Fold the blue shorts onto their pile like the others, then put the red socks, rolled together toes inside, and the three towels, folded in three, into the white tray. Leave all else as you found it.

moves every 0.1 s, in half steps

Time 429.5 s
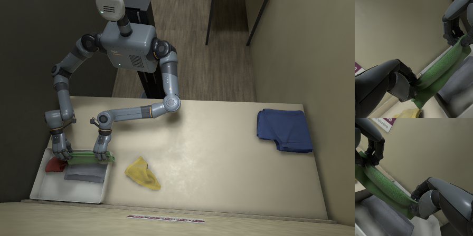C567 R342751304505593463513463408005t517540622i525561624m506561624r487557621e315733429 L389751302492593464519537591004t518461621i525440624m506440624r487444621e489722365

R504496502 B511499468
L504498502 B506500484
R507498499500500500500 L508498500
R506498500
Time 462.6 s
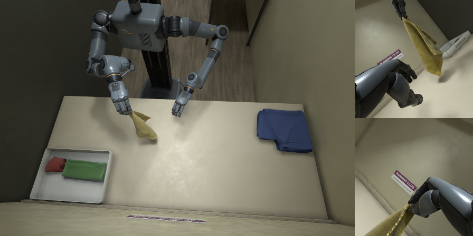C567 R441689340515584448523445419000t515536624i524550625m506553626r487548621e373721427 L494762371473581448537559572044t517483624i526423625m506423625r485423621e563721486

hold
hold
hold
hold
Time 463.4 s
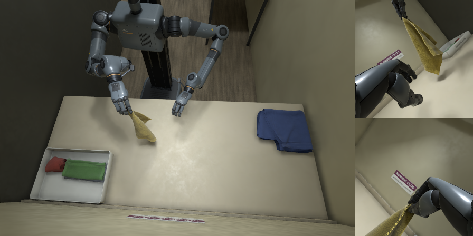C567 R441689340515584448523445419000t515536624i524550625m506553626r487548621e373721427 L494762371473581448537559572044t517483624i526423625m506423625r485423621e563721486

hold
hold
hold
hold
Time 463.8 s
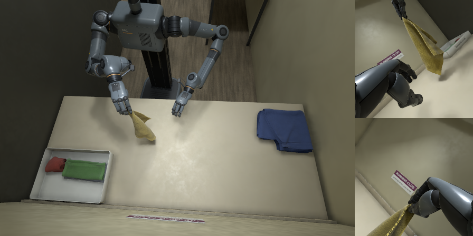C567 R441689340515584448523445419000t515536624i524550625m506553626r487548621e373721427 L494762371473581448537559572044t517483624i526423625m506423625r485423621e563721486

hold
hold
hold
hold
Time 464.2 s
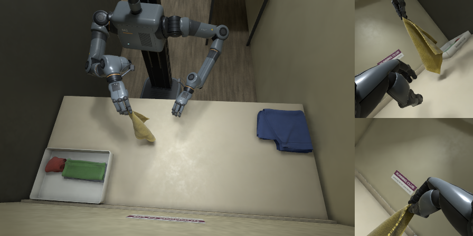C567 R441689340515584448523445419000t515536624i524550625m506553626r487548621e373721427 L494762371473581448537559572044t517483624i526423625m506423625r485423621e563721486

hold
hold
hold
hold
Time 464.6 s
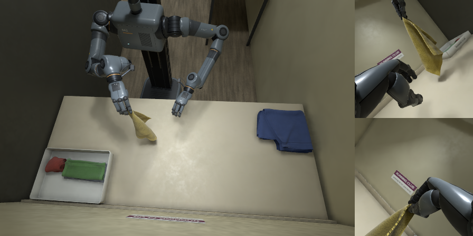C567 R441689340515584448523445419000t515536624i524550625m506553626r487548621e373721427 L494762371473581448537559572044t517483624i526423625m506423625r485423621e563721486

hold
hold
hold
hold
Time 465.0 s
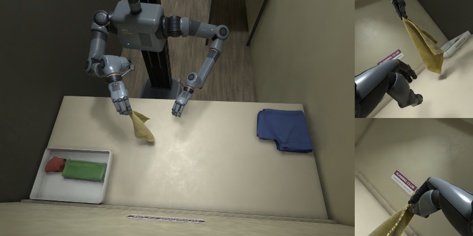C567 R441689340515584448523445419000t515536624i524550625m506553626r487548621e373721427 L494762371473581448537559572044t517483624i526423625m506423625r485423621e563721486

hold
hold
hold
hold
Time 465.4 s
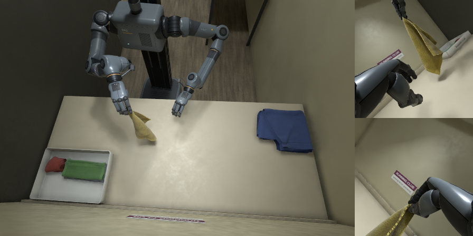C567 R441689340515584448523445419000t515536624i524550625m506553626r487548621e373721427 L494762371473581448537559572044t517483624i526423625m506423625r485423621e563721486

hold
hold
hold
hold
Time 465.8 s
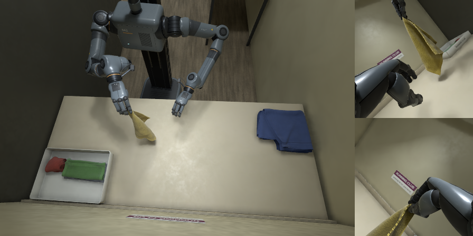C567 R441689340515584448523445419000t515536624i524550625m506553626r487548621e373721427 L494762371473581448537559572044t517483624i526423625m506423625r485423621e563721486

hold
hold
hold
hold
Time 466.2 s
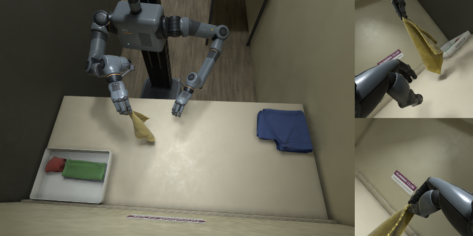C567 R441689340515584448523445419000t515536624i524550625m506553626r487548621e373721427 L494762371473581448537559572044t517483624i526423625m506423625r485423621e563721486

hold
hold
hold
hold
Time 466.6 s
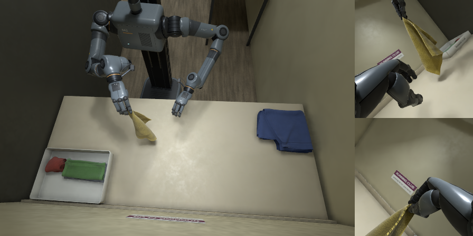C567 R441689340515584448523445419000t515536624i524550625m506553626r487548621e373721427 L494762371473581448537559572044t517483624i526423625m506423625r485423621e563721486

hold
hold
hold
hold
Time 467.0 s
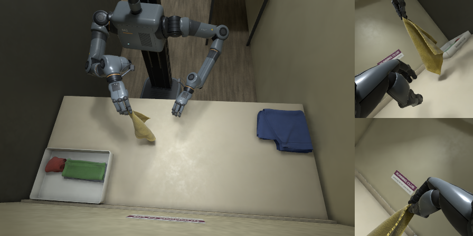C567 R441689340515584448523445419000t515536624i524550625m506553626r487548621e373721427 L494762371473581448537559572044t517483624i526423625m506423625r485423621e563721486

hold
hold
hold
hold
hold
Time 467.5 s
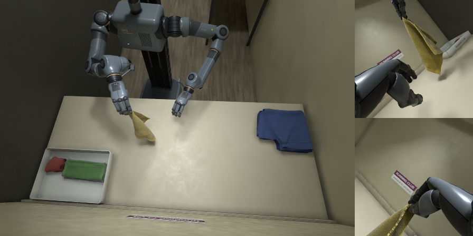C567 R441689340515584448523445419000t515536624i524550625m506553626r487548621e373721427 L494762371473581448537559572044t517483624i526423625m506423625r485423621e563721486

hold
hold
hold
hold
hold
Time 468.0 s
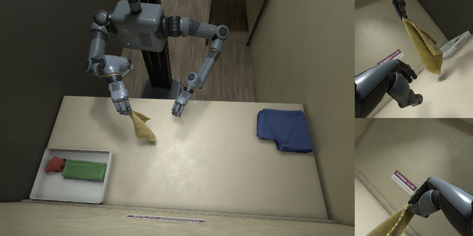C567 R441689340515584448523445419000t515536624i524550625m506553626r487548621e373721427 L494762371473581448537559572044t517483624i526423625m506423625r485423621e563721486

hold
hold
hold
hold
hold
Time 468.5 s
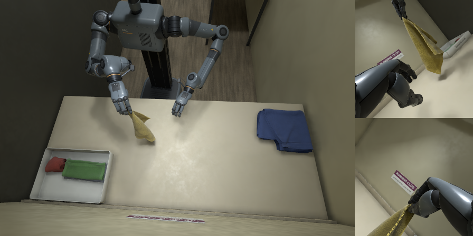C567 R441689340515584448523445419000t515536624i524550625m506553626r487548621e373721427 L494762371473581448537559572044t517483624i526423625m506423625r485423621e563721486

hold
hold
hold
hold
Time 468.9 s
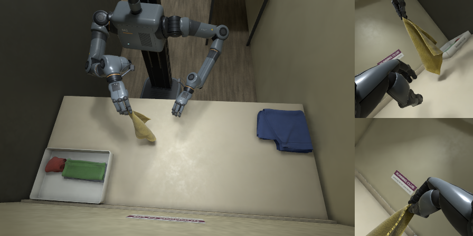C567 R441689340515584448523445419000t515536624i524550625m506553626r487548621e373721427 L494762371473581448537559572044t517483624i526423625m506423625r485423621e563721486

hold
hold
hold
hold
hold
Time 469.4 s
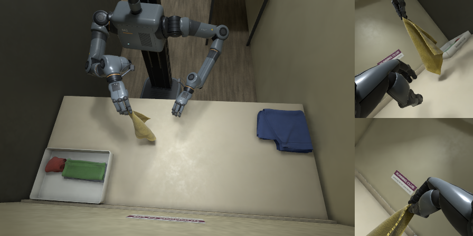C567 R441689340515584448523445419000t515536624i524550625m506553626r487548621e373721427 L494762371473581448537559572044t517483624i526423625m506423625r485423621e563721486

hold
hold
hold
hold
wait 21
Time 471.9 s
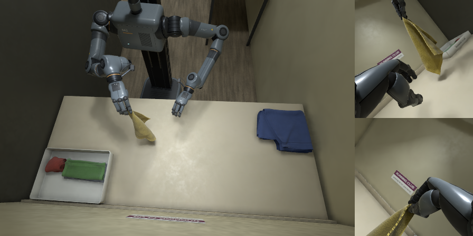C567 R441689340515584448523445419000t515536624i524550625m506553626r487548621e373721427 L494762371473581448537559572044t517483624i526423625m506423625r485423621e563721486

L494496497506498503500
L490492492511494503500i500501500m500501500
L484486488518490505500
L481484485524486508500t500499500r500501500
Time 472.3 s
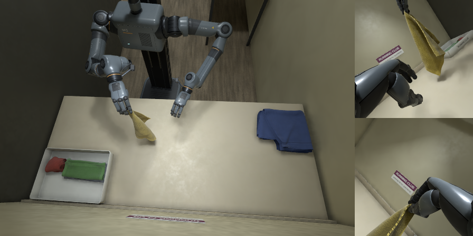C567 R441689340515584447523445419000t515536624i524550625m506553626r487548621e373721427 L492760370473584453532554578043t517483624i526424625m506424625r485423621e565709478

L478484485525484510500
L478484485524486508500
L479484486524486508500
L482482486524484508500t500499500r500501500
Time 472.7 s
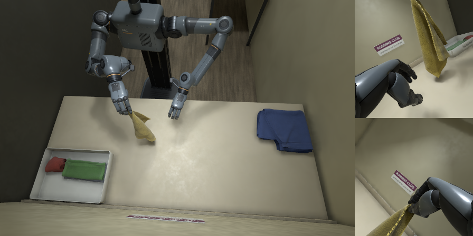C567 R441689340515584448523445419000t515536624i524550625m506553626r487548621e373721427 L486757366470590468518538591042t517482624i526424625m506424625r485424621e562689464

L485482486524484508500i500501500m500501500
L483486491522486510500
L482490495519486515500
L482490495513486521500
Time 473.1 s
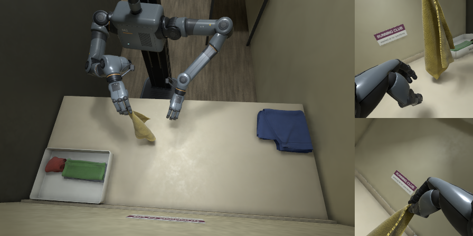C567 R441689340515584448523445419000t515536624i524550625m506553626r487548621e373721427 L483754365466592479507525597041t517482624i526425625m506425625r485425621e561688460

L485490495507488523500
L486488496504486526500
L487488498506486527500
L486490499506488527500
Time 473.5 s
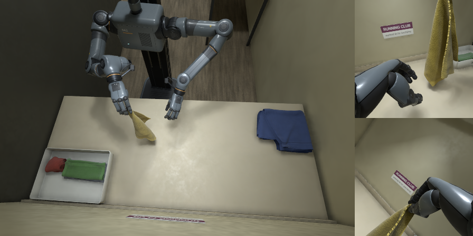C567 R441689340515584448523445419000t515536624i524550625m506553626r487548621e373721427 L479752364451585480493519598041t517482624i526425625m506425625r485425621e562691460

L486490499504488526500
L487490498504486526500
L487492498506486527500
L487492501506486527500
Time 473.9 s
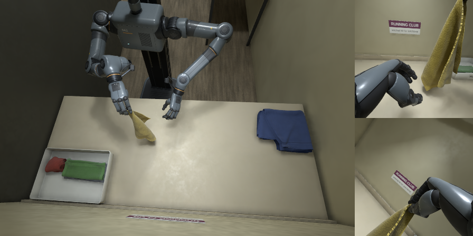C567 R441689340515584448523446419000t515536624i524550625m506553626r487548621e373721427 L476749364437575477480513597041t517482624i526425625m506425625r485425621e563697461

L487492501504486526500
L484494501504488526500
L483496499504488526500e498554504
L482496498504488526500e497556506
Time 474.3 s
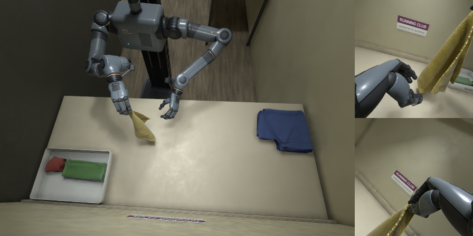C567 R441689340515584448523445419000t515536624i524550625m506553626r487548621e373721427 L472747364425560473468502595041t517482624i526425625m506425625r485425621e563708463

L479496497504486526500e494562505
L477498499504486526500e490564504
L473500497504488526500e486564499
L471504494504490523500
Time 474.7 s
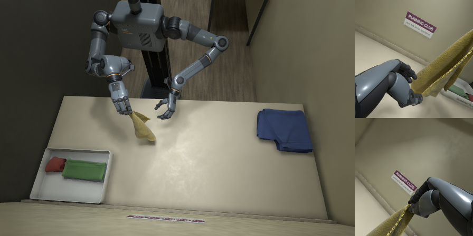C567 R441689340515584448523445419000t515536624i524550625m506553626r487548621e373721427 L467747363417546467459492591041t517482624i526425625m506425625r485425621e561721464

L465512488502494514500
L461518484
L465518485
L477514489
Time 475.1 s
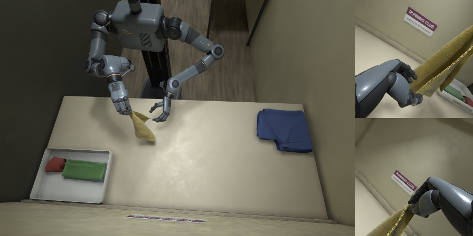C567 R441689339515584448523446419000t515536624i524550625m506553626r487548621e373721427 L459750360416543466458489590040t517482624i526425625m506425625r485425621e556733459

L488508495
hold
hold
hold
L494500497t500499500
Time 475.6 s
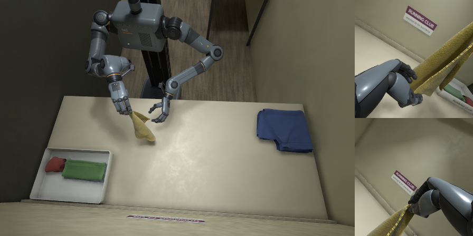C567 R441689340515584448523445419000t515536624i524550625m506553626r487548621e373721427 L458751359416543466458489590040t517482624i526425625m506425625r485425621e554734458

L488502495t500499500r500501500
L481506490t500496500i500502500m500501500
L477510489500498497500t500498500m500502500r500502500
L474512489t500497500m500501500r500502500
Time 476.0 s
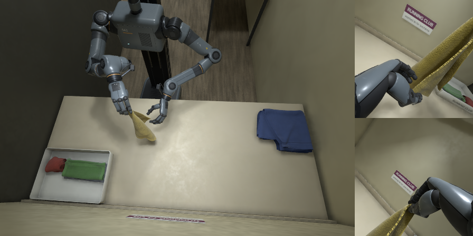C567 R441689340515584448523445419000t515536624i524550625m506553626r487548621e373721427 L454752357417544466458490590037t517479624i526426625m506426625r485426621e551738455

L474512489500500500500t500492498i500504499m500503499r500502500
L479508492t500499500i500501500m500501500e487510485
L488506495t500502500m500501500
L493504498
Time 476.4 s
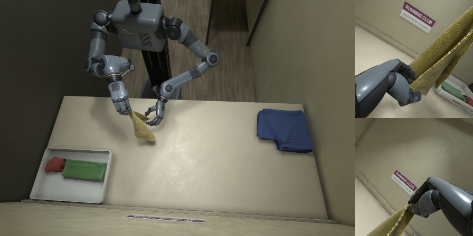C567 R441689340515584448523445419000t515536624i524550625m506553626r487548621e373721427 L450754356417544466458490590031t517476623i526428624m506427624r485427621e548741451

hold
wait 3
Lt500498500i500503500m500503500r500503500
Lt500495500m500501500
Lt500501500i500501500r500500501
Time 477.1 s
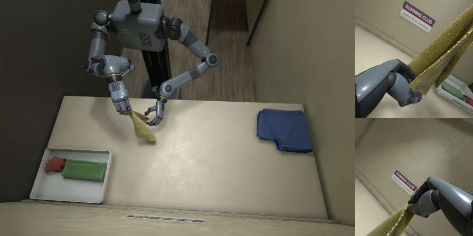C567 R441689340515584448523445419000t515536624i524550625m506553626r487548621e373721427 L449755355417544466458490590032t517478623i526429625m506429624r485429621e548741451

Lt500497500i500502500m500501500r500501500
Lt501490498i500506499m500504499r500503500
Lt500498500i500503500m500503500
Lt500496499i500503499
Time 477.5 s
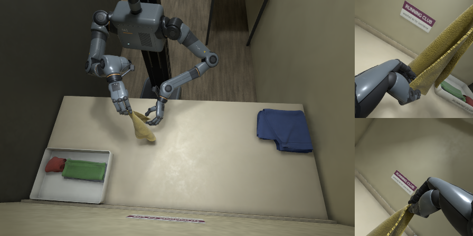C567 R441689340515584448523445419000t515536624i524550625m506553626r487548621e373721427 L449755356417544466458490590021t517471623i525434624m506432624r486432621e548741451

Lt499504501i500499501m500499501
Lt500502501m500501501r500503500
Lt500495499i500503499m500502499
Lt500498501i500502500m500503500r500502500
Lt501494499i500505499m500502499
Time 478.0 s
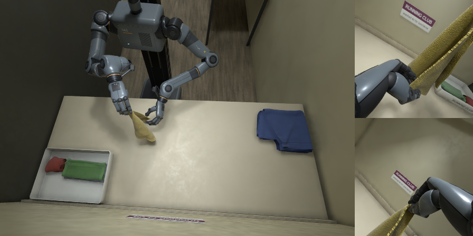C567 R441689340515584448523445419000t515536624i524550625m506553626r487548621e373721427 L449755356417544466458490590019t517470623i525436624m506434624r486435621e548741451

Lt500502501i500498501m500500501r500502500
Lt500502500i500499500m500501500r500499500
Lt500500501i500501500m500503500r500502500
Lt500497499m500501499
Lt500499500i500500501m500501500r500501500
Lt500496499i500501500m500501500r500501500
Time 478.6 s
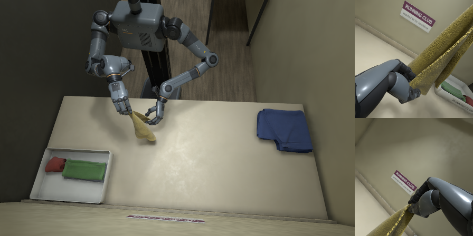C567 R441689340515584448523445419000t515536624i524550625m506553626r487548621e373721427 L449755355417544466458490590016t517468623i525436625m506436624r486437621e548741451

Lt501490497i500505498m500503499r500503500
Lt500499500i500504499m500502500
Lt500499500r500504500
Lt501491497i500506498m500502499
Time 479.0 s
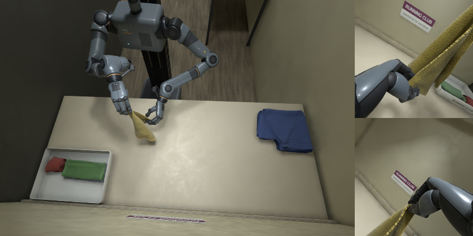C567 R441689340515584448523445419000t515536624i524550625m506553626r487548621e373721427 L449755356417544466458490590009t517464622i525440624m506438624r486440621e548741451

Lt500502501i500500501m500502500r500499500
Lt500497500i500501500r500502500
Lt501490496i500505498m500503499
Lt501485495i499508497m500505499r500504500
Lt502484493i499510496m500505498
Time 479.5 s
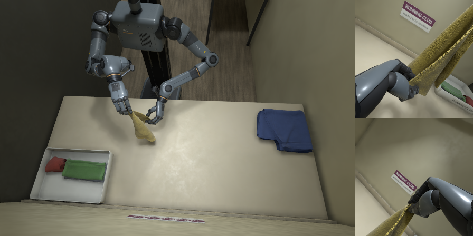C567 R441689340515584448523445419000t515536624i524550625m506553626r487548621e373721427 L449755356417544466458490590001t517460621i525442623m506442623r487443621e548741451

Lt503480491i499513495m500505498
Lt503480491i499514495m500505498r500501500
Lt503480491
Lt503480491r500501500
Lt504479490i499515494m500505498r500502500
Lm500506498
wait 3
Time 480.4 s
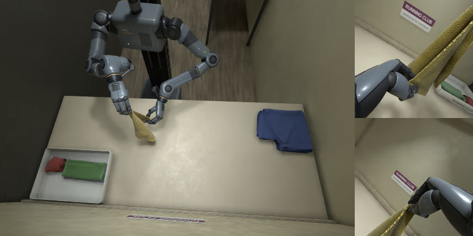C567 R441689340515584448523445419000t515536624i524550625m506553626r487548621e373721427 L449755356417544466458490590000t516458621i524442624m506444623r487447621e548741451

R493500495500502500500 L500492500497502494500
R482502489500504500500 L499484499495506491500
R472506484501506499500 L496474496492508485500
R466508480503508500500 L495468494491510481500
